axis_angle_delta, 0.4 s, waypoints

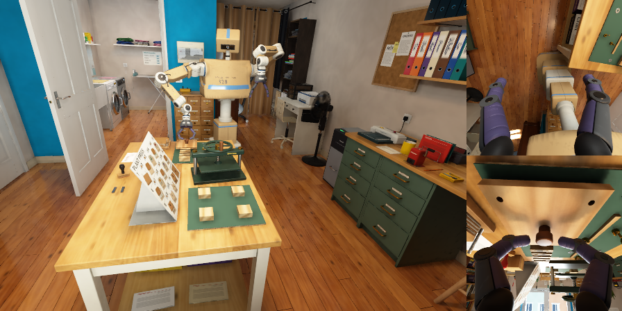R 337 -413 858, 48 -10 -87, 21 98 0, 42, tips 0 -29 130, 0 29 130. L 389 128 1183, 0 0 -100, 0 -100 0, 126, tips 0 75 146, 0 -74 147. Base. Camera 1922 -651 1464, -85 33 -41, 34 94 5

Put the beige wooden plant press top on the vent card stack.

right position: 1.1 -0.3 -2.2; rotation: -0.50 -0.65 0.57 0.8; gripper: 3.1; thumb: 0.0 0.6 0.0; index: 0.0 -0.5 0.0
left position: 0.0 0.0 0.0
base: 0.0 0.0 0.0
